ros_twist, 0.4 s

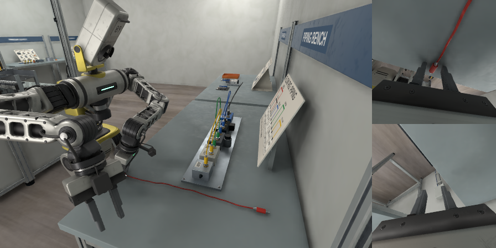R 517 -426 124, 32 -11 -94, 32 95 0, 36. L 320 -192 16, -34 -9 -94, 25 -97 0, 36. Base. Camera 810 -628 497, -40 82 -42, 90 43 -2

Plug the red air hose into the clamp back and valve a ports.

right_twist: {linear: {x: 0.000, y: 0.000, z: 0.000}, angular: {x: 0.00, y: 0.00, z: 0.00}}
right_gripper: {position: 0.036}
left_twist: {linear: {x: 0.001, y: 0.002, z: -0.006}, angular: {x: 0.01, y: -0.01, z: 0.00}}
left_gripper: {position: 0.000}
cmd_vel: {linear: {x: 0.000, y: 0.000}, angular: {z: 0.000}}
